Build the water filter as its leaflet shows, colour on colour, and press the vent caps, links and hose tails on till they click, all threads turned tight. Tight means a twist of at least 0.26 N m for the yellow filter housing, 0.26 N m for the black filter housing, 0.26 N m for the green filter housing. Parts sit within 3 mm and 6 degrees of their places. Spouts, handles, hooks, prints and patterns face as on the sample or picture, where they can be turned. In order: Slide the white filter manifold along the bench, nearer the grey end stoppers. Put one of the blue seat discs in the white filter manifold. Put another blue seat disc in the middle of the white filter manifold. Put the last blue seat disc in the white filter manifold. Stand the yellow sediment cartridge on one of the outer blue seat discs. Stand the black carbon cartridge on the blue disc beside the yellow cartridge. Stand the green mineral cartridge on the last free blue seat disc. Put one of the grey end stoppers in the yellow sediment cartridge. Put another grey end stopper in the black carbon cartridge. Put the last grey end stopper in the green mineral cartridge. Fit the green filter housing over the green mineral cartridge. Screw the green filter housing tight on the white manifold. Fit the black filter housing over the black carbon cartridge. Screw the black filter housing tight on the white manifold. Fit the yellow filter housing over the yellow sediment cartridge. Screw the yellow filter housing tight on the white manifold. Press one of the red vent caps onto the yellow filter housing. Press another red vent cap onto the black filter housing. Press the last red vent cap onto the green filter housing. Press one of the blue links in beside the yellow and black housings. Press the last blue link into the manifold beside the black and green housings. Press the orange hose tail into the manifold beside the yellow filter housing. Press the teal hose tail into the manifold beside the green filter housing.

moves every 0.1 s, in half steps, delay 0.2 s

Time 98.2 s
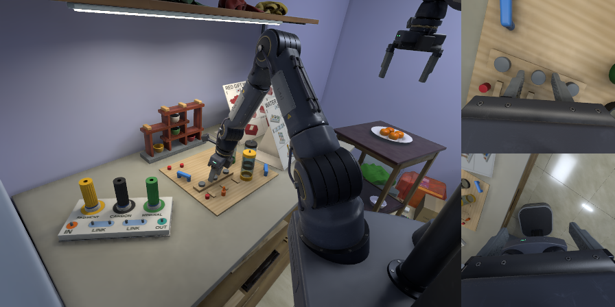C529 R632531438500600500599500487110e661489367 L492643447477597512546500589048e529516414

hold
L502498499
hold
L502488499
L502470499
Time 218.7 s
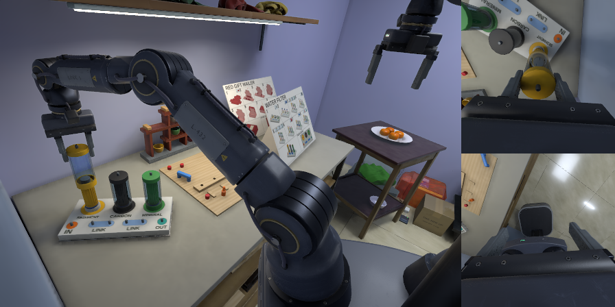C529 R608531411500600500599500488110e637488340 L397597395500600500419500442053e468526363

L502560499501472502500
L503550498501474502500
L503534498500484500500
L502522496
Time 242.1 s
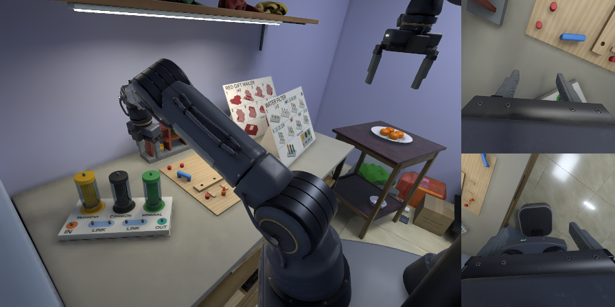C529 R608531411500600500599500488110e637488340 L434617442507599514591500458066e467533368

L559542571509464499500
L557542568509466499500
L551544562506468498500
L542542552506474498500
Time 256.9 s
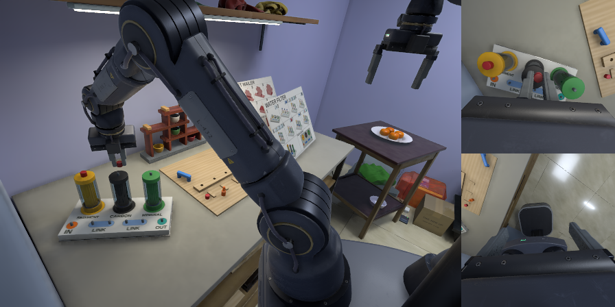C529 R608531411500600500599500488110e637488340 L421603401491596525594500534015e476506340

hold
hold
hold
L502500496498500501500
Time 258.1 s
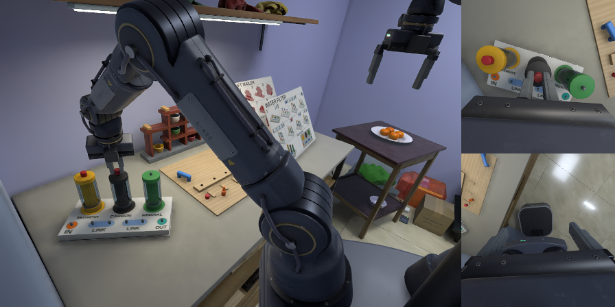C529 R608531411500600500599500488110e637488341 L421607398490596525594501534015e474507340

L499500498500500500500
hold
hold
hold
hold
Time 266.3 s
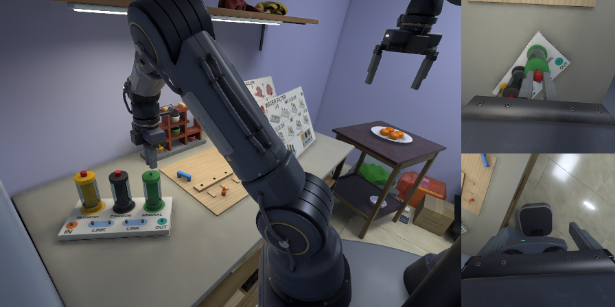C529 R608531411500600500599500488110e637488340 L444603402501600500569499427016e477505343

hold
hold
L502502499501500502500
L501506497
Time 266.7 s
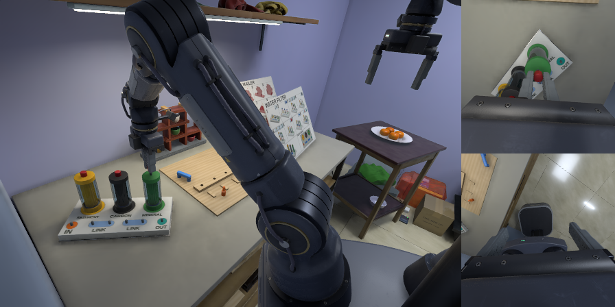C529 R608531411500600500599500488110e637488340 L444606402500600500569499427016e476506343

L501512497501500502500
L501514497
L502518499
L502520499
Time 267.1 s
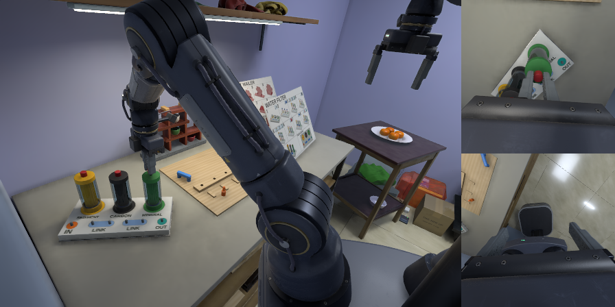C529 R608531411500600500599500488110e637488340 L444608402500600500569500427016e476506343

L502524499
L501530497
L501536497
L501540497
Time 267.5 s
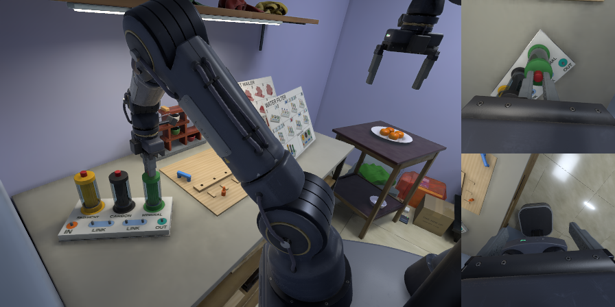C529 R608531411500600500599500488110e637488340 L444609402499600500569501427016e475507344

hold
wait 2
L501530497
L502522499
R497498502 L502512499
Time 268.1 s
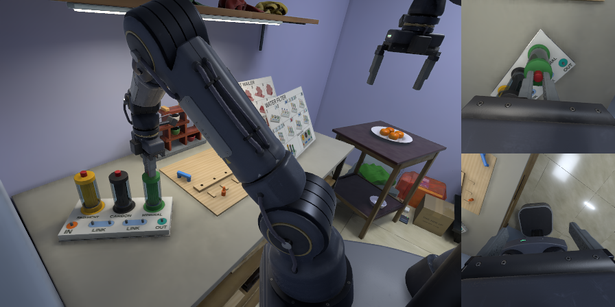C529 R609531411500600500599500488110e637488340 L444610402499600501569501427016e475508344

L503504498
L503498498
L503494498
L503492498
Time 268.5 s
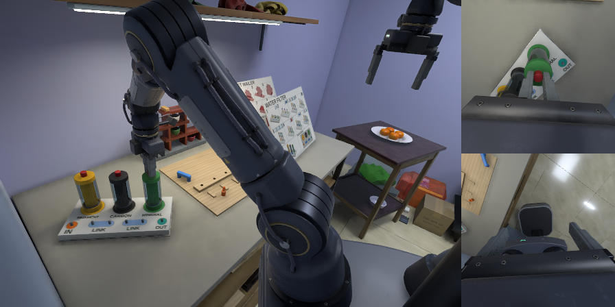C529 R608531411500600500599500488110e637489341 L444610402499600500569500427016e475507344

hold
hold
L502492499501500502540
L502492499500500500540
L502492499500500500540
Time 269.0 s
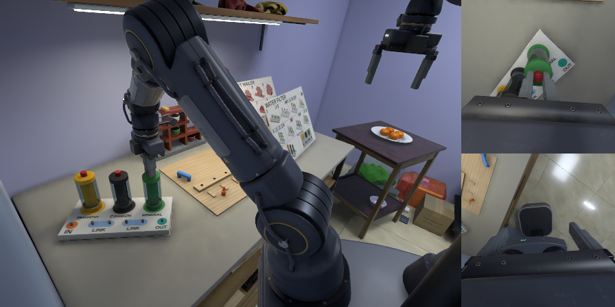C529 R608531411500600500599500488110e637489340 L444610402499600500569500427016e475507344

L502494496500500500540
L502500496500500500540
L501500497500500500535
hold
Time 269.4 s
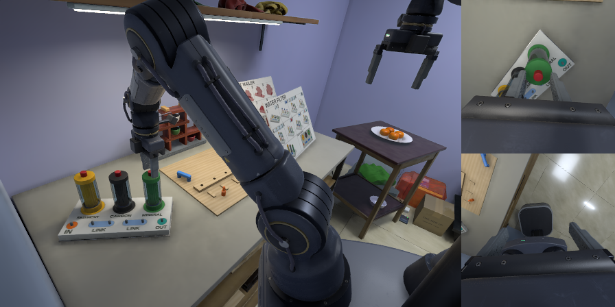C529 R608531411500600500599500488110e637488340 L444609402499600500569501427050e476507344

hold
hold
hold
L503492498
L503480501500498500500
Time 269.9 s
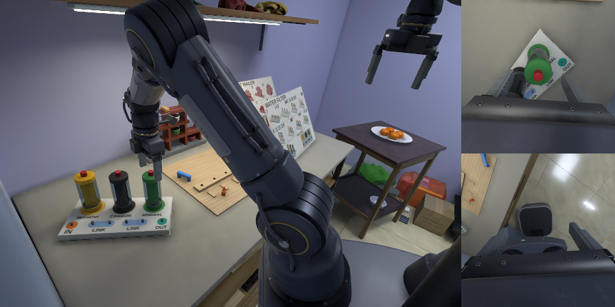C529 R608531411500600500599500488110e637488340 L444609402499600500569500427085e476507344

L507476510502496499500
L511482524500494500500
L519500543500490500500
L526520564500486500500
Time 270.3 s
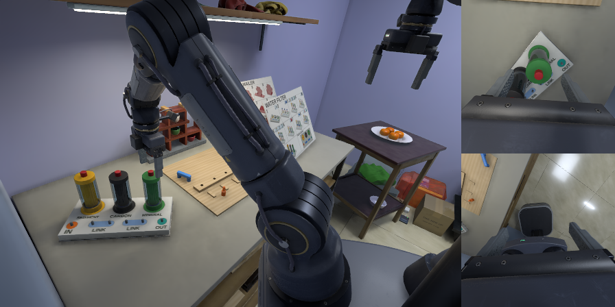C529 R608531411500600500599500488110e637488340 L445606403500600500570500429085e476506344

L533540579500482500500
L538556593500480500500
L539564594501480502500
L539568594501480502500
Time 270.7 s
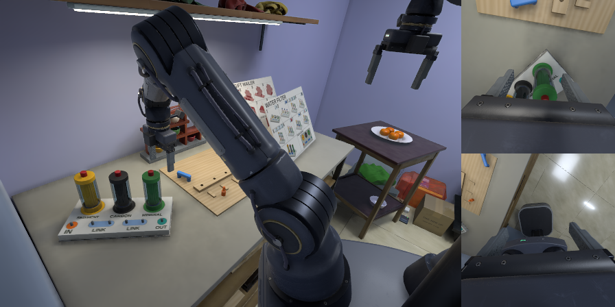C529 R608531411500600500599500488110e637488340 L450611417500600500577500437085e474511352

L535564585503482501500e497568574
L531560575502482499500
L527552562500486500500
L520544549501490502500
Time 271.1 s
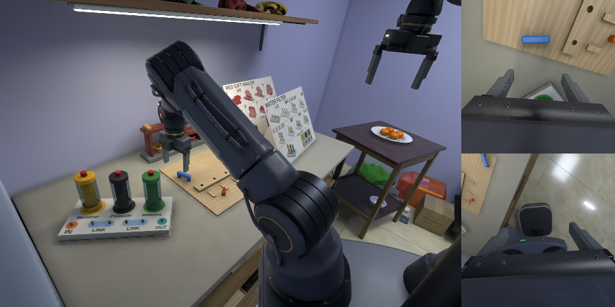C529 R608531411500600500599500488110e637488340 L458625437500600500586500448085e473525369

L516534535503492501500
L511524519
L506514508500498500500
hold
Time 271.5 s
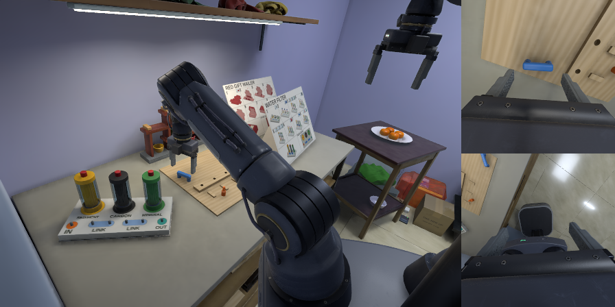C529 R608531411500600500599500488110e638488340 L461635447500600500589500455085e475535379

hold
hold
hold
L501506497
L501518497
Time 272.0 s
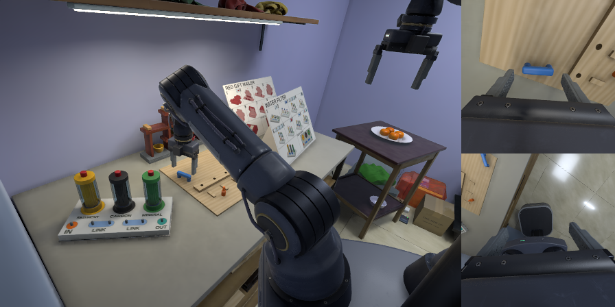C529 R608531411500600500599500488110e638488340 L462636447500600500589500455085e475537381

L501528497
L500530500
L502526499
L501516497
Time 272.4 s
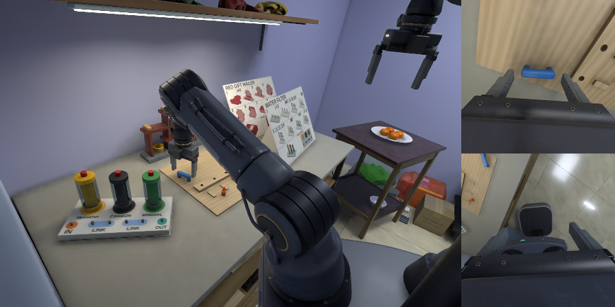C529 R608531411500600500599500488110e637488340 L461641447500600500589500455085e475539382

L502506496
hold
hold
hold
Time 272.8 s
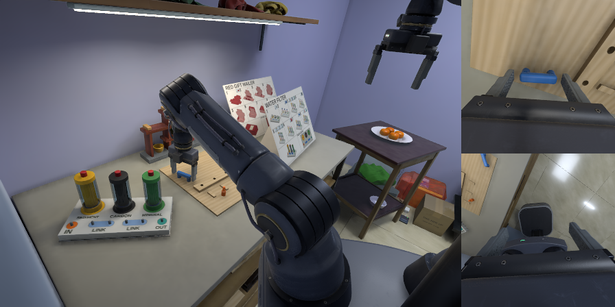C529 R608531411500600500599500488110e637488340 L462644447500600500589500455085e475542383

L502498499500500500467
hold
hold
hold
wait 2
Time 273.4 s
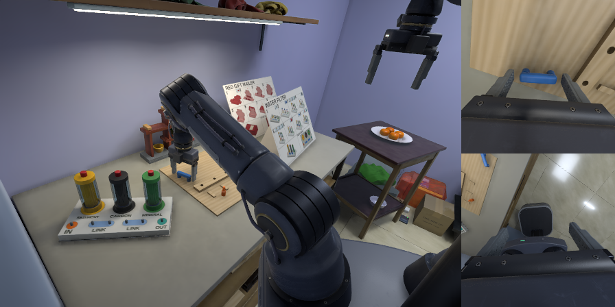C529 R608531411500600500599500488110e637488340 L462644447500600500589500455077e475542383

hold
hold
L501486497
L499468496
L494442487502498499500
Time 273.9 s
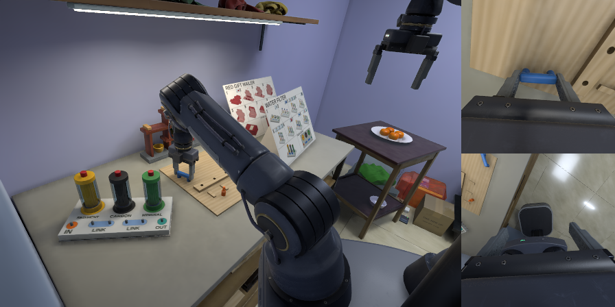C529 R608531411500600500599500488110e637488340 L462644447500600500589500455063e475542383

L485416474500494500500
L470400455500488500500
L455396436500484500500
L445406421500480500500
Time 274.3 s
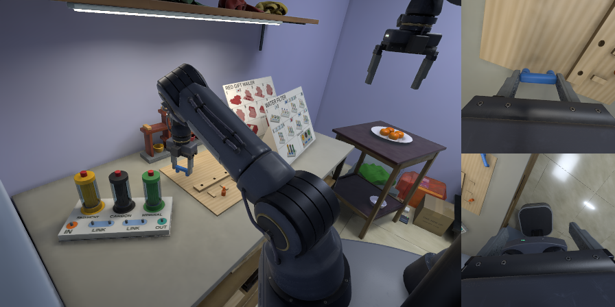C529 R608531411500600500599500488110e637488340 L459631444500600500591500458063e475530376

L439414411500478500500
L435424406500478500500e493450425
L430428402500476500500
L430436398499474498500
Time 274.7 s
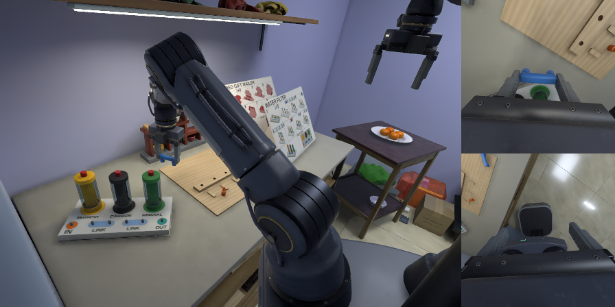C529 R608531411500600500599500488110e637488340 L447612428500600501596501472063e474516360

L427442395499474498500
L426458393498474501500
L427474397498474501500
L431498404500476500500
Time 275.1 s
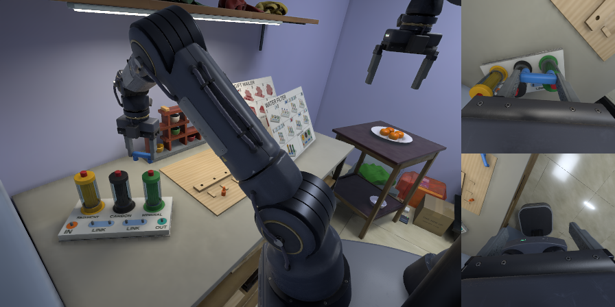C529 R608531411500600500599500488110e637488340 L434600409500600501599500487063e474510349

L439520416500480500500
L452548428500484500500
L461574442500486500500
L471596452498488501500
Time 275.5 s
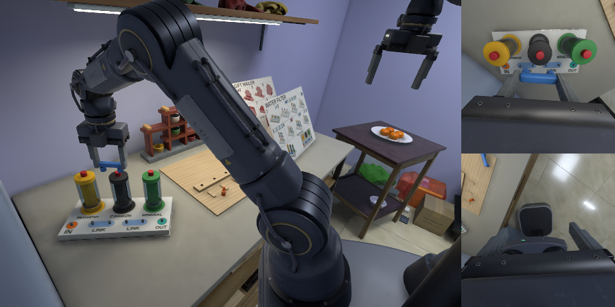C529 R608531411500600500599500488110e637489340 L419599389500600500600500505063e473509342

L480606470499492503500
L489596483501496502500e463548503
L495578489e468542502
L497560492e476534504
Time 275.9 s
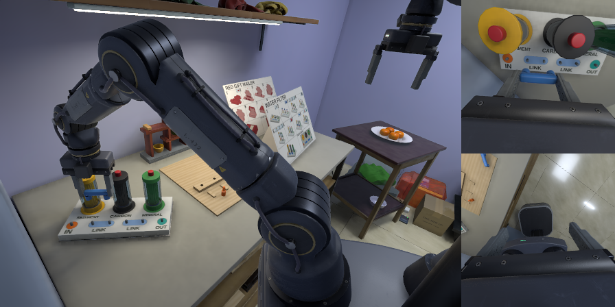C529 R608531411500600500599500488110e637489340 L412618380500600500599500513063e466516342

L501542497e484526506
L502524499
L502508499
hold
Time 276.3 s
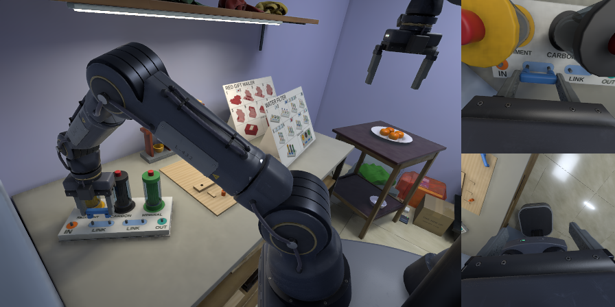C529 R608531411500600500599500488110e637488340 L411633379500600500599500514063e460524343

hold
L503504498
L503510498
L502514496
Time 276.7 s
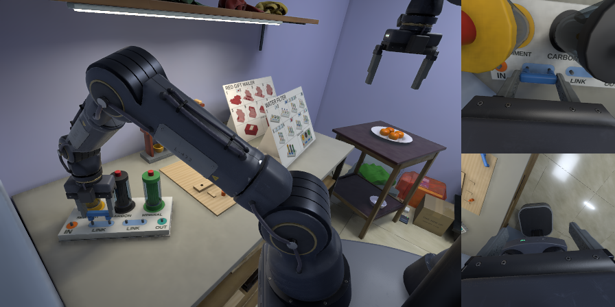C529 R608531411500600500599500488110e637488340 L411634379500600500599500514063e460525343

L501514497
L501518497
L502524499
L502526499
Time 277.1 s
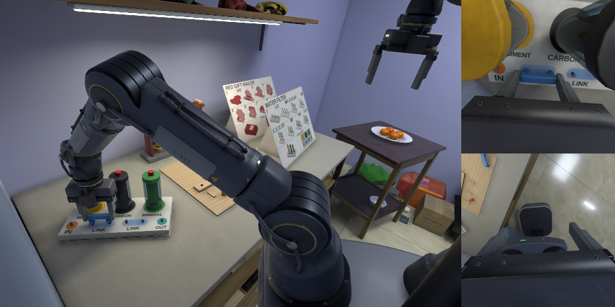C529 R608531411500600500599500488110e637488340 L411637378500600500599500514063e459526343

L502530499
L502534499
L502540499
hold
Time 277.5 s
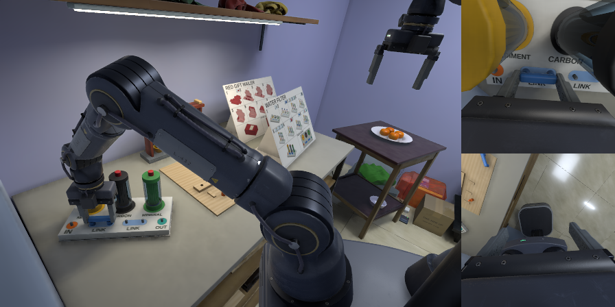C529 R609531411500600500599500488110e637488340 L411639379500600500599500514063e458529344

hold
hold
L503532498
L503524498
L503514498
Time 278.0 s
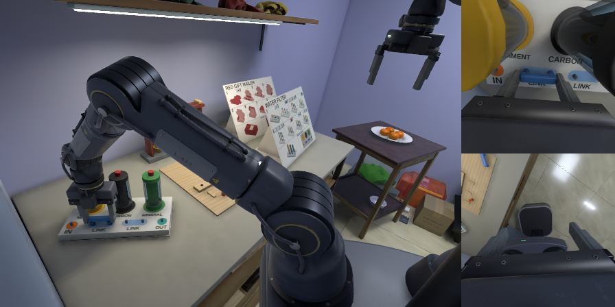C529 R609531411500600500599500488110e637488340 L411639379500600500599500514063e458529344

L503504498
L503498498
L503494498
L503492498
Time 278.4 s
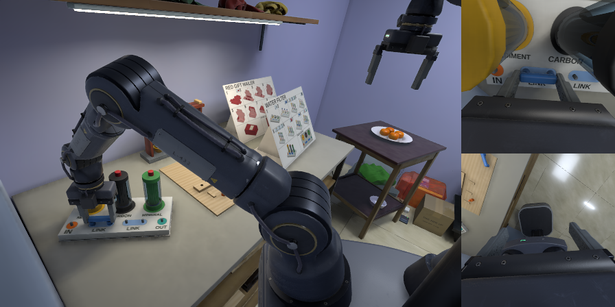C529 R608531411500600500599500488110e637489341 L411639379500600500599500514063e459528344

hold
hold
L502492499500500500523
hold
hold
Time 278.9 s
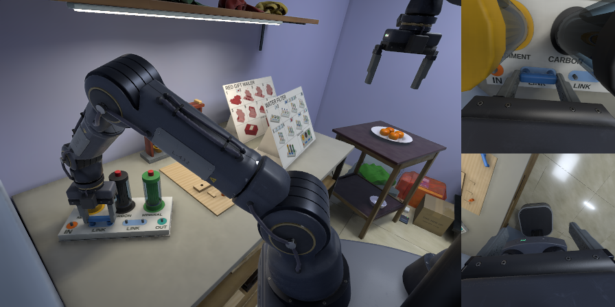C529 R608531411500600500599500488110e637488340 L411639379500600500599500514063e459528344

hold
hold
hold
L503490498
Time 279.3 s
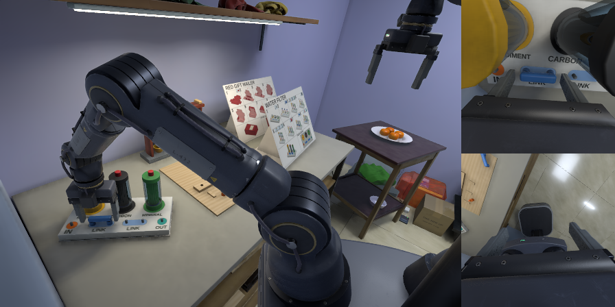C529 R608531411500600500599500488110e638488340 L411638379500600500599500514086e459527344

L503474498
L512458499500498500500
L527450501500494500500
L554450505500488500500
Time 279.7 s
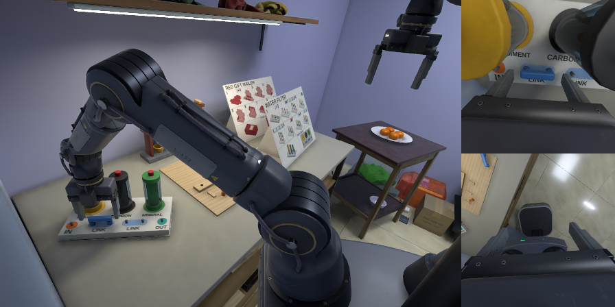C529 R608531411500600500599500488110e637488340 L412635379500600500599500514086e460526344

L582456511500482500500
L606466518500478500500
L620478526500474500500
L628490530500472500500
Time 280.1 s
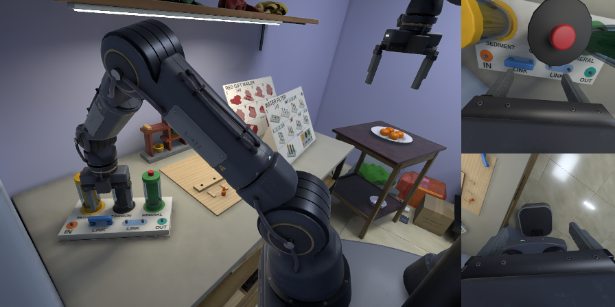C529 R608531411500600500599500488110e637488340 L424625381500600500597500523086e467515343

L626498534500470500500
L623502536502470499500
L624506542502470499500e530484523
L622506546499470498500
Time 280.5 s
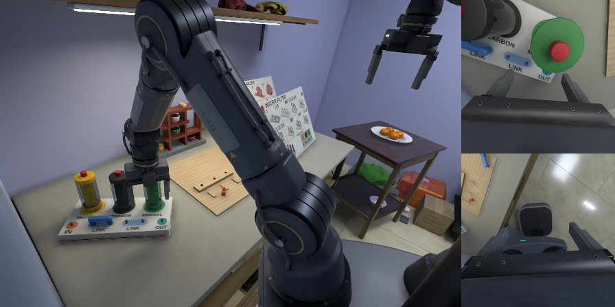C529 R608531411500600500599500488110e637488340 L450624388499600500590501543086e478505346

L619508553499470498500
L618508558500468500500
L615508561502468499500
L614508566502468499500
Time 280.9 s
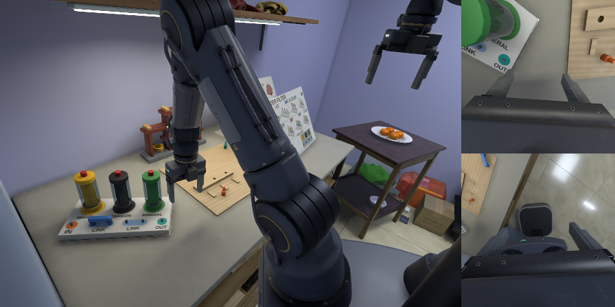C529 R608531411500600500599500488110e637488340 L478626400499600499578501563086e487503356

L610508568500468500500
L606508573500468500500
L603508578502470499500
L598508582502470499500
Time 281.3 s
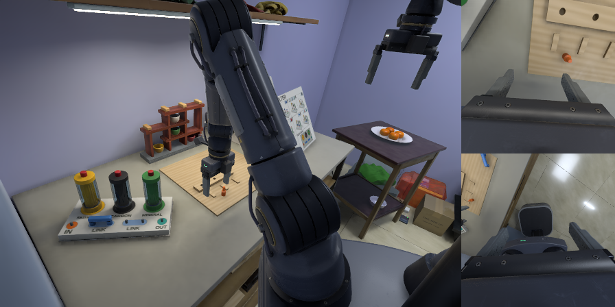C529 R608531411500600500599500488110e637488340 L498628413499600499563501577086e493504366

L596508587500470500500e554534567
L593508589500470500500e555540564
L590508592502470499500e558544562
L584508593502470499500e562548560
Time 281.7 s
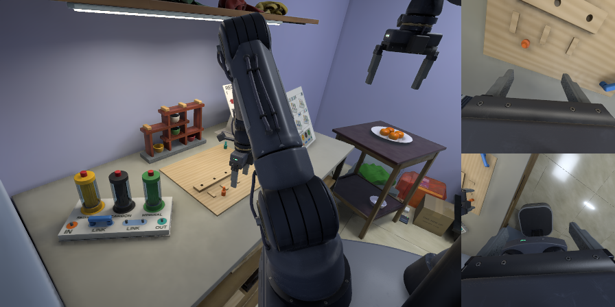C529 R608531411500600500599500488110e637488340 L519630431500600499545501589086e505510380

L581510597502472499500e563558559
L574512593501474502500e557564553
L564510585501476502500e553566547
L553508575502480499500e547562538
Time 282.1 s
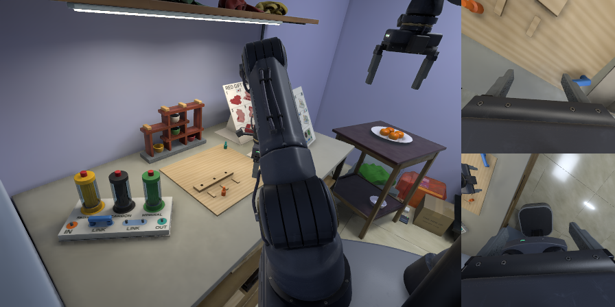C529 R608531411500600500599500488110e637488340 L536632451500600499525501597086e518520393

L539510563502484499500e537558531
L529510548502488499500
L520508530502492499500
L510506515
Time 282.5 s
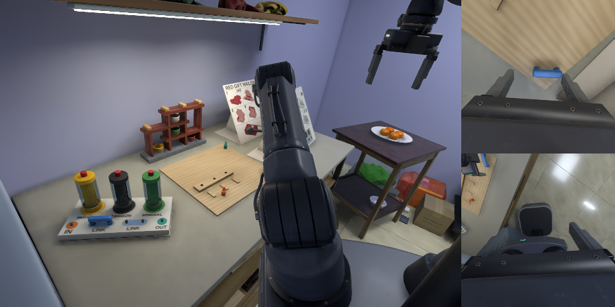C529 R608531411500600500599500488110e637488340 L547635466500600499511501599086e528533402

L503502505
hold
hold
hold
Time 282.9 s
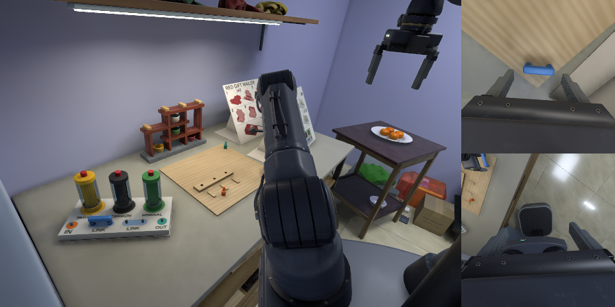C529 R608531411500600500599500488110e637488340 L549636469500600500509500600086e530538404

hold
L499498498
hold
hold
L499498498
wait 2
L502508499
L502518499
L500530500501500502500
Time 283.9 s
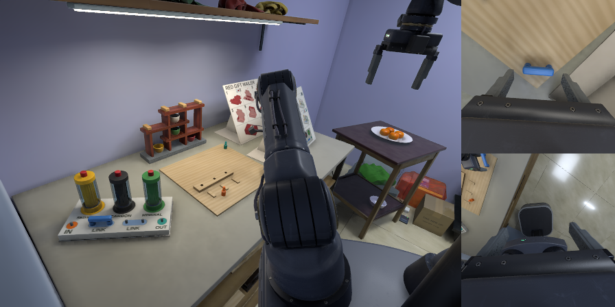C529 R608531411500600500599500488110e637488340 L549636470500600500509500600086e530538404

L499532498
L501526497
L501514497
L501506497
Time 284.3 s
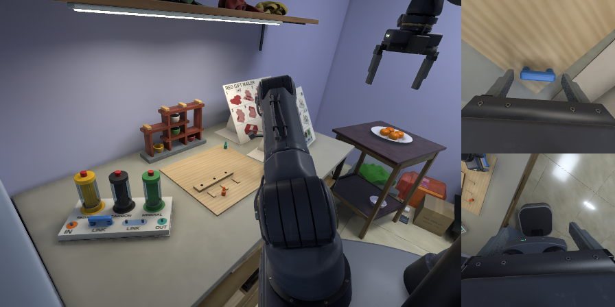C529 R608531411500600500599500488110e637488340 L549642470499600500509500600086e531541405

L501502497
hold
hold
L500498500500500500467
hold
